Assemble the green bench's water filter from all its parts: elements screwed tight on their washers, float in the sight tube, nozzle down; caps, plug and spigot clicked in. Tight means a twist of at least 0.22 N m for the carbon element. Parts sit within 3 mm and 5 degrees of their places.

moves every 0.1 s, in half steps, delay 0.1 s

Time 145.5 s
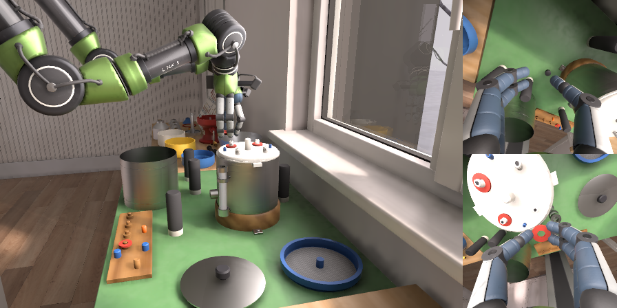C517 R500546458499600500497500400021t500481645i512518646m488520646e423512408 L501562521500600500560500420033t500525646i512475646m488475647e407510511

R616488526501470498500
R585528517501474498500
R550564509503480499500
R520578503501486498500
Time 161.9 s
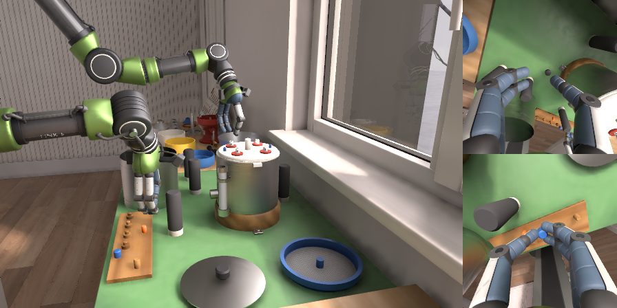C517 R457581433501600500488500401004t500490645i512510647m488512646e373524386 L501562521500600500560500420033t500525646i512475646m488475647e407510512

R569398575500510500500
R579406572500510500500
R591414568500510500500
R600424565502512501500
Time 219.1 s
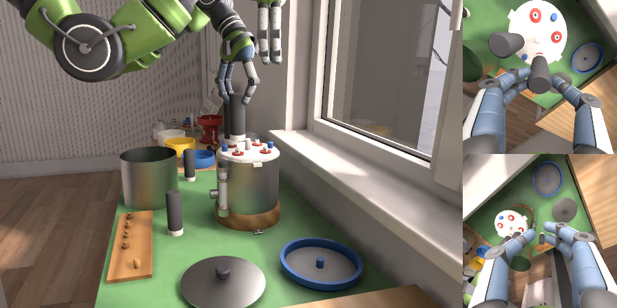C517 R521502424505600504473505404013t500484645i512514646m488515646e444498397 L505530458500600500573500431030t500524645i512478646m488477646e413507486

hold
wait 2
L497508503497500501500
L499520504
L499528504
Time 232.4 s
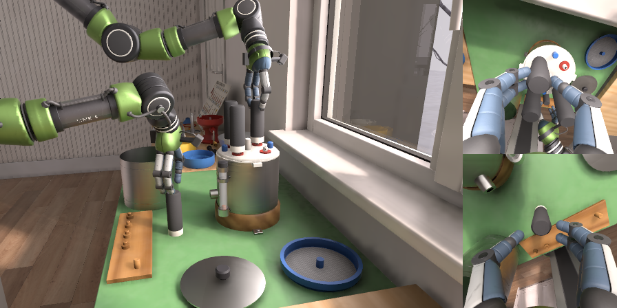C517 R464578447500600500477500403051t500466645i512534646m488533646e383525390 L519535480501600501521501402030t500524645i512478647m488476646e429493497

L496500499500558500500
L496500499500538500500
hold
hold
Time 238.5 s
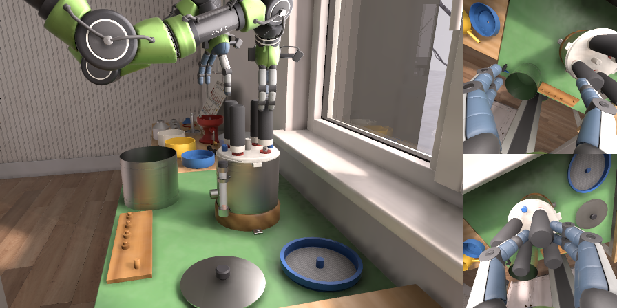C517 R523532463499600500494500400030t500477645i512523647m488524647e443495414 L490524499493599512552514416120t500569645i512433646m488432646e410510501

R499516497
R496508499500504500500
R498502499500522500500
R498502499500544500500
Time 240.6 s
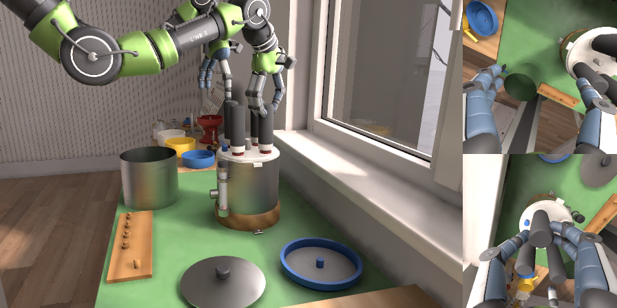C517 R523535463499600500425500433028t500478645i512523646m488523646e435502415 L490528499492599512552515416120t500569645i512433646m488432646e409510501

L533526480
L547510470
L547502461
L534500452
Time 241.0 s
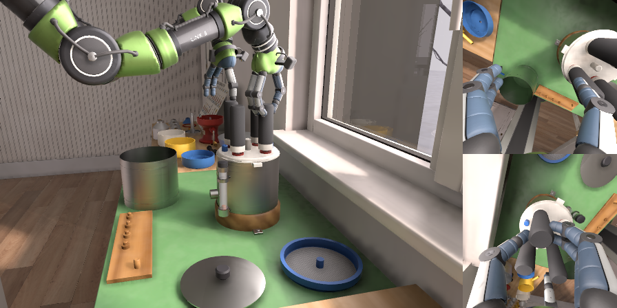C517 R523535463499600500425500433028t500478645i512523646m488523646e435502415 L495533497492599512552515416116t500565647i512433646m488432647e410509500

L513498445t500506498
L489498445t500506498
R496514499 L468498451t500506498
L451498466
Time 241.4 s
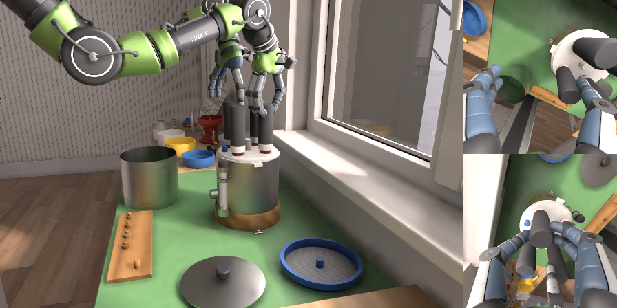C517 R523535463499600500425499433028t500478644i512523646m488524646e435502415 L497533488492599512553515416123t500572645i512433646m488432647e412508497

L440498483
L439498504t500497501
L447500524t500495502
L463500540t500493502
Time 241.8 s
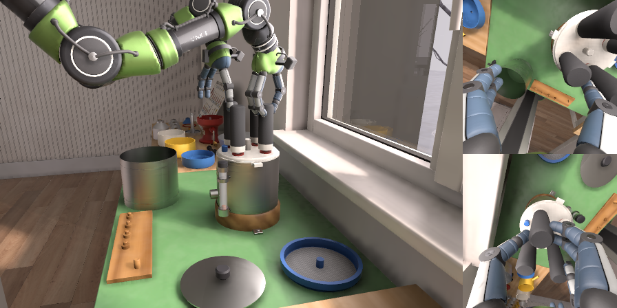C517 R523535463499600500425500433028t500478644i512523646m488523646e435502415 L489532486493599512552514416126t500576643i512433646m488432647e407512496

L484500552t500491503
L507500553500498500500t500491503
L530500549t500492503
L551498537t500495502
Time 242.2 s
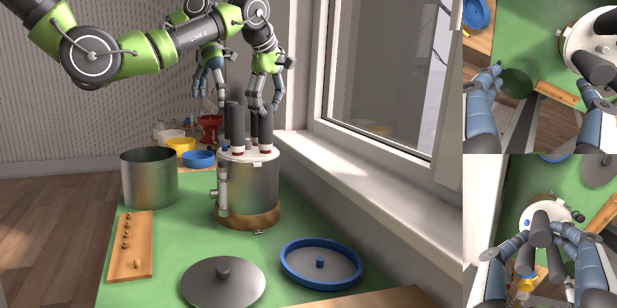C517 R523535463499600500425500434028t500478644i512523646m488523646e435502415 L486532492492599512550514415118t500567646i512433646m488432647e404513498

L563500520
L561498496t500504499
L551498475t500507498
L533498459t500509497
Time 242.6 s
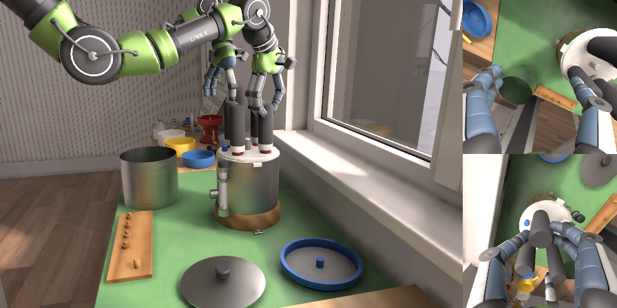C517 R523535463499600500425499434028t500478644i512523646m488523646e435502415 L496533496492599512552514416112t500561648i512433646m488432647e412508500

L513498450t500510497
L489498447t500510497
L468498451t500509497
L451498464
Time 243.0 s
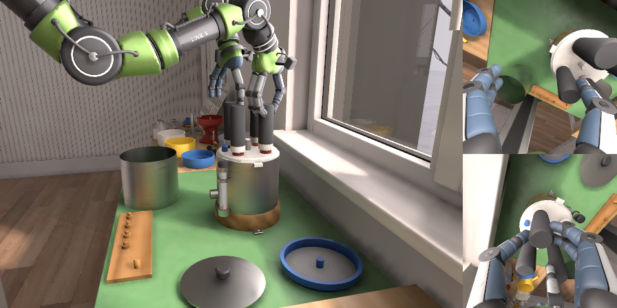C517 R523535463499600500425499433028t500478644i512523646m488523646e435502415 L498533489492599512553514416122t500571645i512433646m488432647e413508498

L440498483
L441498505t500498500
L449500525t500496501
L465502539t500494502
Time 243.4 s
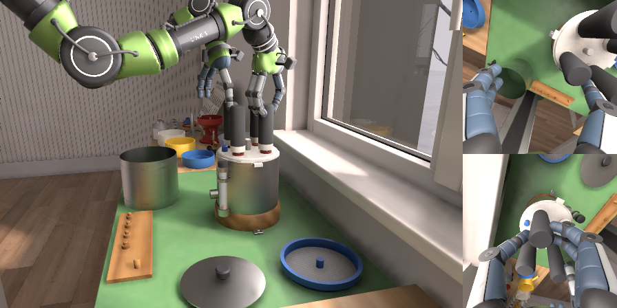C517 R523535463499600500425500433028t500478644i512523646m488523646e435502415 L489532486493599512552514416126t500577642i512433646m488432647e407512496

L485500550t500492504
L509500552t500490504
L532500549t500490504
L552500539
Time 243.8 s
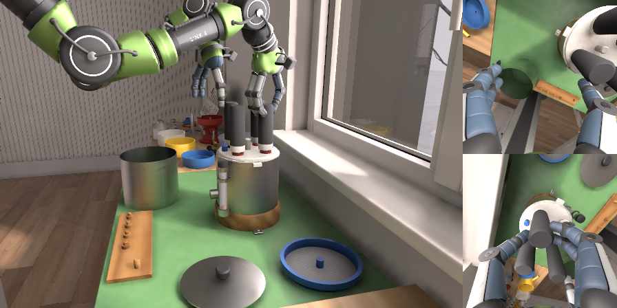C517 R523535463500600500425500434028t500477644i512522646m488523646e435502415 L486532493493599512550514414117t500566646i512433646m488432647e405513499

L565502521
L561500496t500503499
L552498474t500506498
L536496458t500508498
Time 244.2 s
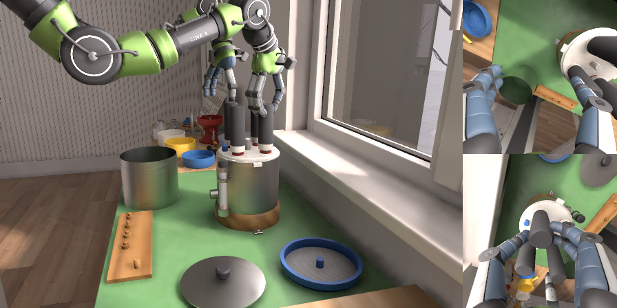C517 R523535463499600500425499434028t500478644i512523646m488523646e435502415 L495533496492599512552514416111t500560648i512433646m488432647e410510500

L514496448t500510497
L491498446t500510497
L468498451t500509497
L451498464t500506498
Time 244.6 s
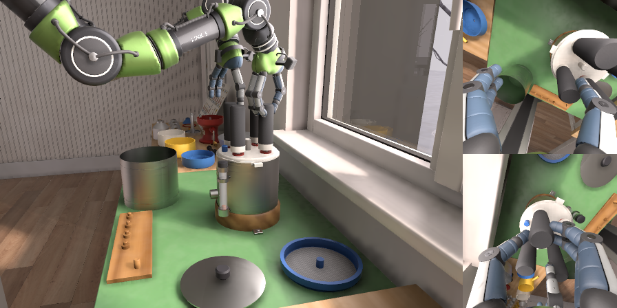C517 R523535463499600500425499433028t500478644i512523646m488523646e435502415 L498533489492599512553515416121t500570645i512433646m488432647e413508498

L440500483t500502499
L441500505t500498500
L449500525t500496502
L467500539t500493503
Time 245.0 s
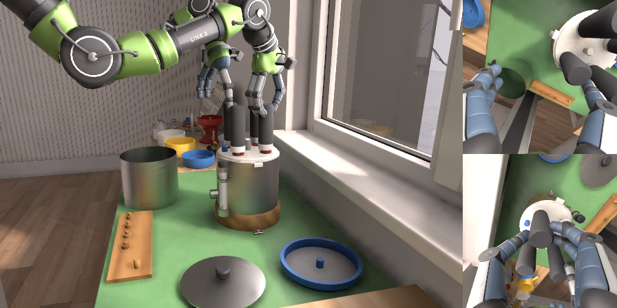C517 R523535463499600500425500433028t500478644i512523646m488523646e435502415 L489533486493599512552514416126t500577642i512433646m488432647e407512496

L487500550t500491503
L509500552t500490503
L532500549t500491503
L551498537
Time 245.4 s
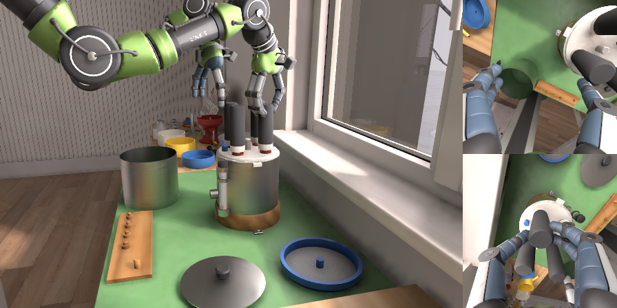C517 R523535463499600500425500434028t500477644i512523646m488523646e435502415 L486532493492599512550514415119t500568645i512433646m488432647e404513498

L566500519
L561500496t500503499
L551498475t500506498
L536498458t500509498
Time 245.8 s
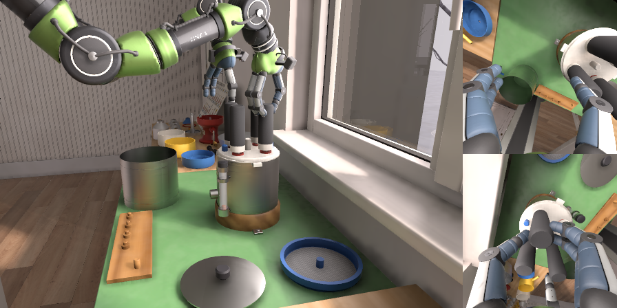C517 R523535463499600500425499434028t500478644i512523646m488523646e435502415 L495533496492599512552514416111t500560648i512433646m488432647e410510500

L516498448t500511497
L491498446t500511497
L468498451t500509497
L451498464t500506498
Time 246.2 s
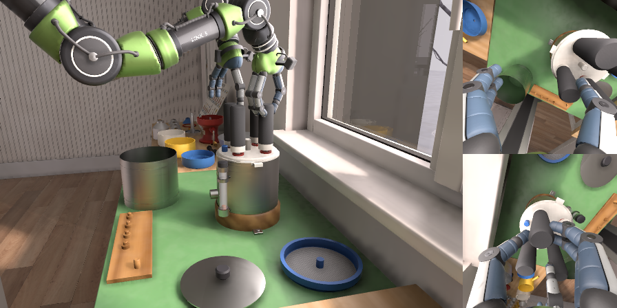C517 R523535463499600500425499433028t500478644i512523646m488523646e435502415 L497533488492599512553514416124t500573644i512433646m488432647e412509497

L443498482t500501500
L444500504t500498501
L450500523t500495502
L465502539t500493502
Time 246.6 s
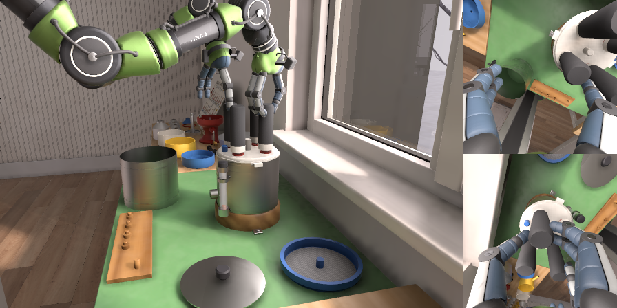C517 R523535463499600500425500433028t500478644i512523646m488523646e435502415 L488532486493599512552514416126t500577643i512433646m488432647e405513496

L485500550t500491503
L501500547t500490503
L507500534t500491503
hold
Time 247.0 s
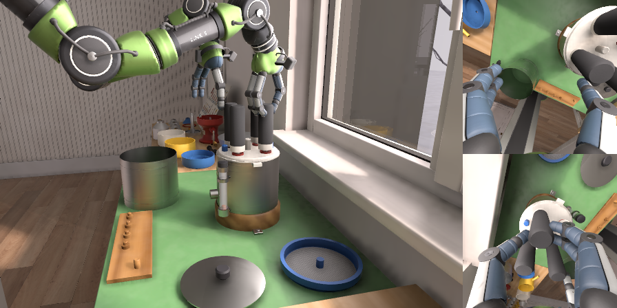C517 R523535463499600500425500434028t500478644i512523646m488523646e435502415 L485532493493599512551514415118t500568646i512433646m488432647e404513499

hold
Lt500501500
Lt500503499
Lt500504499
Lt500504499
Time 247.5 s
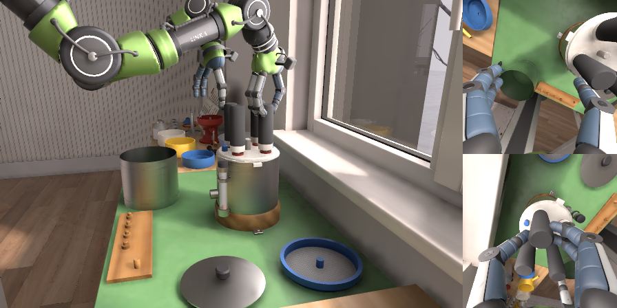C517 R523535463499600500425500434028t500478644i512523646m488523646e435502415 L486533494492599512552514416116t500566647i512433646m488432647e404513499

L509498503t500505498
L527498514t500505498
L545498516t500506498
L560498510t500508498
L562498492
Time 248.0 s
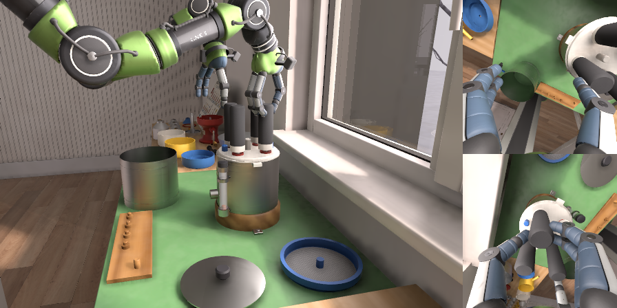C517 R523535463499600500425500434028t500478644i512523646m488523646e435502415 L489533496492599512552515416115t500564647i512433646m488432647e407512500

L554498472t500512496
Rt500523492m500477492 L537500456t500512496
L514498448t500510496
L488500449
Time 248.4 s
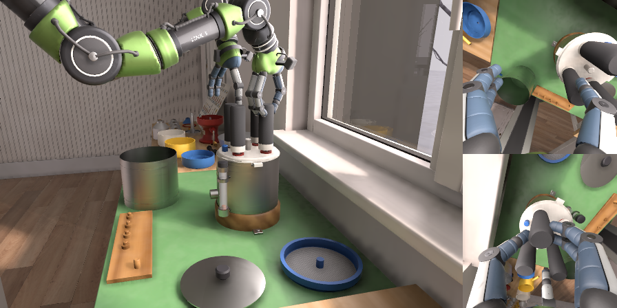C517 R523535463499600500425499434028t500478644i512523646m488523646e435502415 L498533494492599512552515416122t500571645i512433646m488432647e413508499

L468498457t500498501
L452500468t500495502
L441500486t500494502
L439500504t500494502
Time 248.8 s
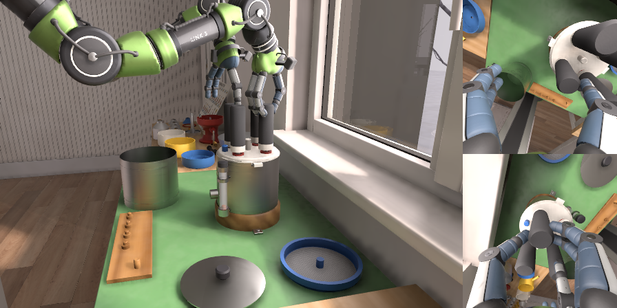C517 R523535463499600500425500433028t500478644i512523646m488523646e435502415 L494532486493599512552514416125t500574644i512433646m488432647e409511496

L445500523t500493502
L463500540t500492503
L485500550
L509500552t500495502
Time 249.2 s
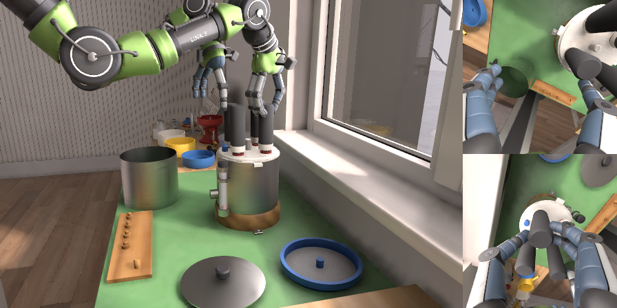C517 R523535463499600500425500433028t500477644i512523646m488523646e435502415 L486532488493599512552514416121t500570645i512433646m488432647e404513497

L533500545t500497501
L552500533t500499500
L562500515t500502499
L561500496t500504499
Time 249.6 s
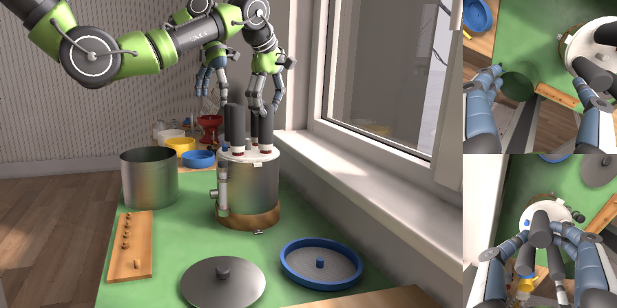C517 R523535463499600500425500434028t500477644i512523646m488523646e435502415 L489533496492599512552514416114t500563647i512433646m488432647e406512500

L553498476t500507498
L535498459t500509498
L513498450t500509497
L489500447t500507498
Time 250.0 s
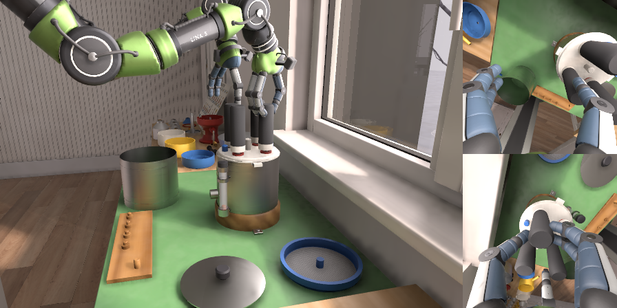C517 R523535463499600500425500434028t500478644i512523646m488523646e435502415 L498532493492599512553515416117t500567646i512433646m488432647e414507498

L468500453t500505498
L449500465
L438500483
L439500504t500498501
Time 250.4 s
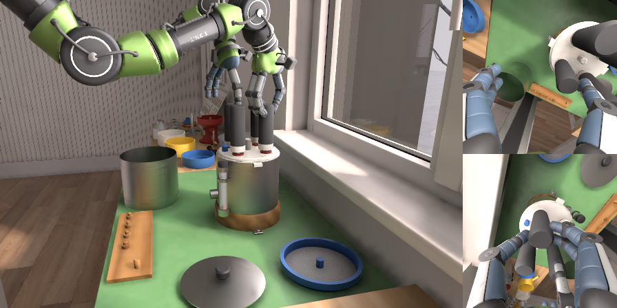C517 R523535463499600500425500434028t500478644i512523646m488523646e435502415 L495532486493599512553514416125t500574644i512433646m488432647e410509496

L448500522t500496502
L465500539t500495502
L485500548t500494502
L499500544
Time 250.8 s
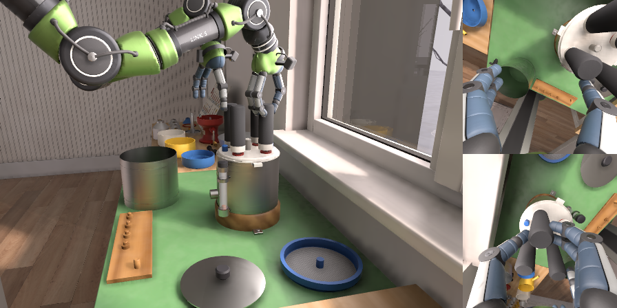C517 R523535463499600500425500434028t500477644i512523646m488523646e435502415 L486532488493599512552514416124t500573644i512433646m488432647e404514497

L507500530t500495501
hold
hold
hold
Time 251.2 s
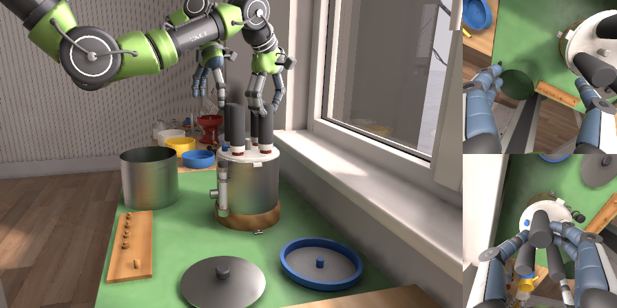C517 R523535463499600500425500434028t500478644i512523646m488523646e435502415 L486533494493599512552514416118t500567646i512433646m488432647e404513499

Lt500501500
Lt500502500
Lt500503500
hold
L503500497t500504499
L503502497
Lt500504498
Lt500505498
Lt500506498
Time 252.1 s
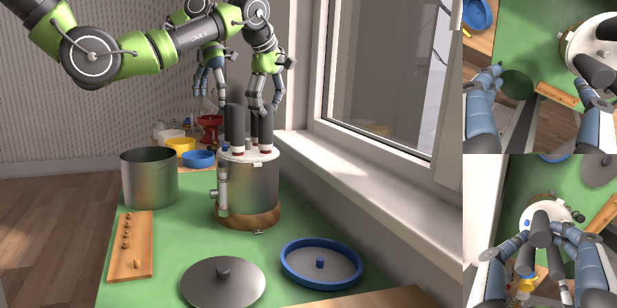C517 R523535463499600500425500434028t500477644i512523646m488523646e435502415 L486533494493599512552514416117t500566646i512433646m488432647e404513499

Lt500507498
L506500502
L519500513t500508497
L539500528t500508497
L565500533
L583500529t500509497
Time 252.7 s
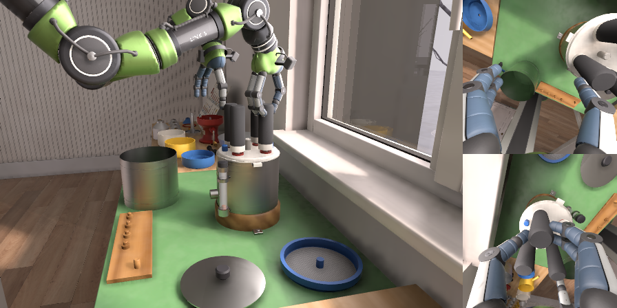C517 R523535463500600500425500434028t500477644i512523646m488523646e435502415 L488533496492599512551514415117t500566646i512433646m488432647e406512500

L586498520t500509497
L581498516t500502499
L570498512t500496501
L562500509t500495502
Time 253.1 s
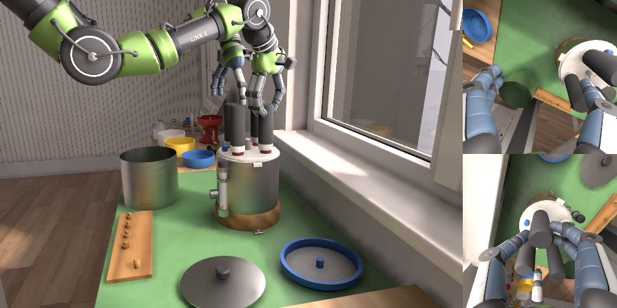C517 R523535463499600500425500434028t500478644i512523646m488523646e435502415 L502533500492599512552514416125t500574644i512433646m488432647e418504502

L559500500
L562500488
L556498473
L546498459
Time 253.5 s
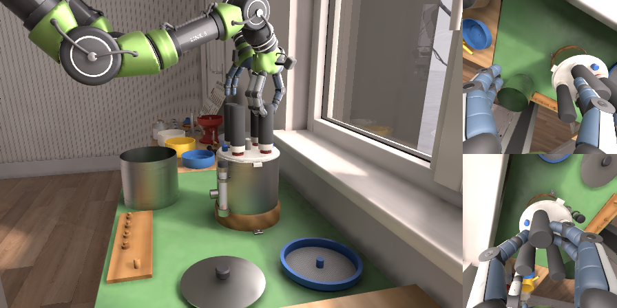C517 R523535463499600500425500434028t500478644i512523646m488523646e435502415 L511533501492599512552515416115t500564647i512433646m488432647e424499502

L524498449t500507498
L503498444
L477498450t500506498
L458500458
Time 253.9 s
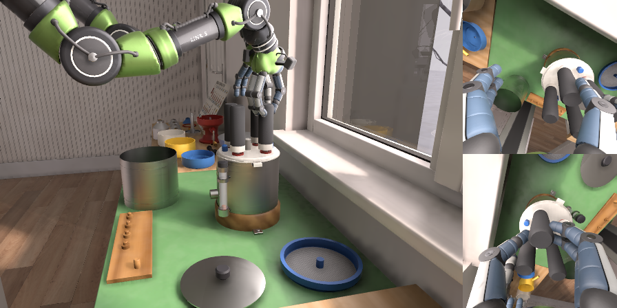C517 R523535463499600500425500434028t500478644i512523646m488523646e435502415 L516533493492599512553514416121t500570645i512433646m488432647e427496499

L447500477
L441502494t500499500
L446500515
L455500531t500496501
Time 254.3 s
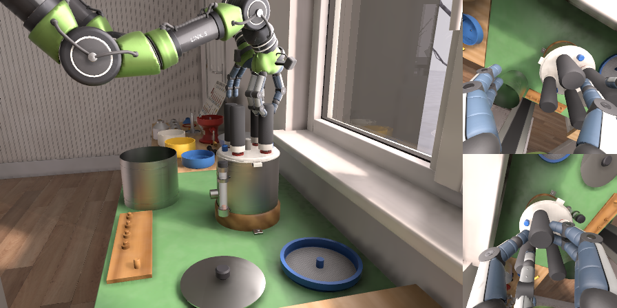C517 R523535463499600500425500434028t500478644i512523646m488523646e435502415 L510533489493599512552514416125t500574644i512433646m488432647e422501497

L476500545t500495501
L497500552t500493502
L522500552t500493502
L544500545t500494502
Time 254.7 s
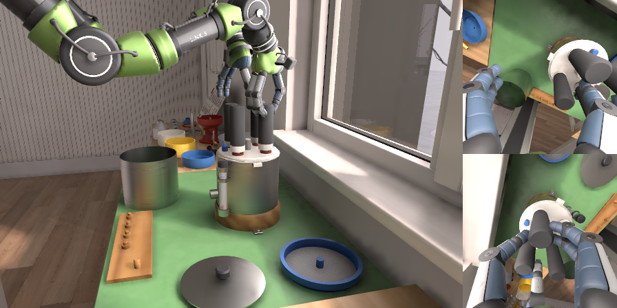C517 R523535463499600501425500434028t500477645i512523646m488523646e435502415 L504533494493599512551514415123t500572644i512433646m488432647e418504500

L562500530
L565500508t500503500
L558498484t500506499
L546498465t500508498
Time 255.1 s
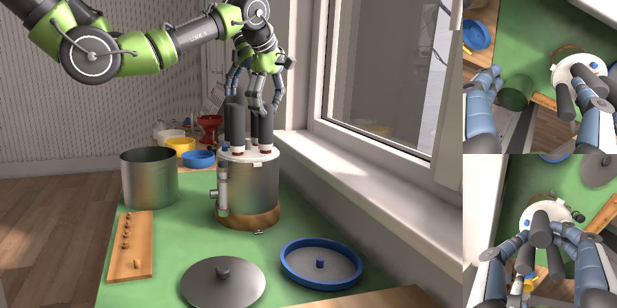C517 R523535463499600500425500434028t500478645i512523646m488523646e435502415 L512533500492599512552514416112t500561647i512433646m488432647e425497502

L525498452t500510497
L505498444t500510497
L481498447t500510497
L459498454
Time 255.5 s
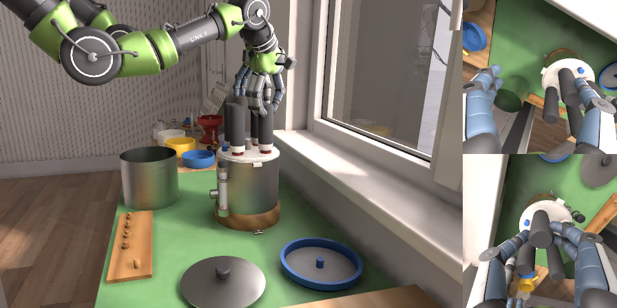C517 R523535463499600500425500434028t500478644i512523646m488523646e435502415 L517533495492599512553515416119t500568646i512433646m488432647e427495500

L446498473
L441500492
L449500514t500498501
L457500532t500497501
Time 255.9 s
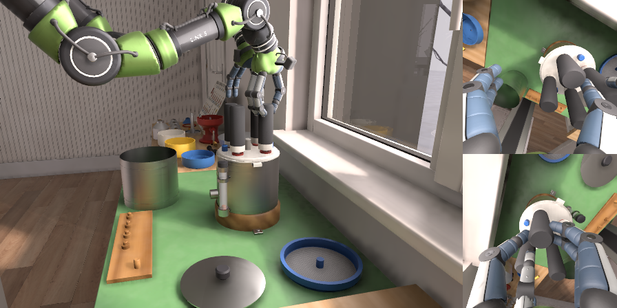C517 R523535463499600501425500434028t500478645i512523646m488523646e435502415 L509533489493599512552514416125t500575644i512433646m488432647e422501497

L478500543t500496502
L497502550t500494502
L521500550t500493503
L543500547t500492502
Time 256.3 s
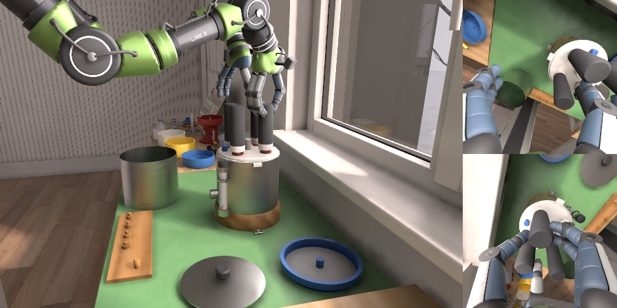C517 R523535463500600501425500434028t500477645i512523646m488523646e435502415 L504533494493599512551514415125t500574644i512433646m488432647e418504500

L562500534t500495502
L569502514
L560500485t500505499
Rt500525489m500479493 L546498465t500507498
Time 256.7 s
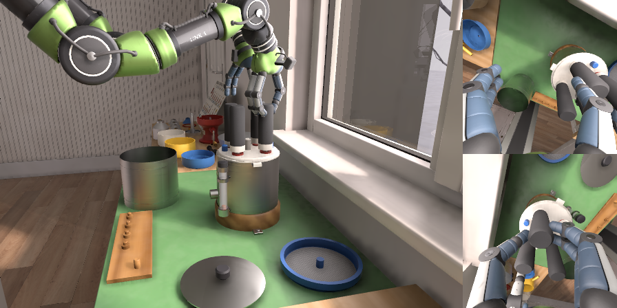C517 R523535463499600500425500434028t500478645i512523646m488523646e435502415 L511533501492599512551514415112t500561648i512433646m488432647e424499502

L525498452t500509497
L505498444t500510496
L481498447t500510496
L460498452t500507497
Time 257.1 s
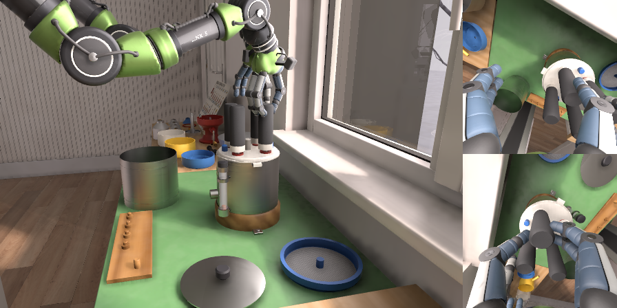C517 R523535463499600500425499434028t500479644i512524646m488524646e435502415 L516533494492599512553515416119t500569645i512433646m488432647e427496499

L446498473
L441500492t500501500
L447500513t500499501
L458500530t500497502
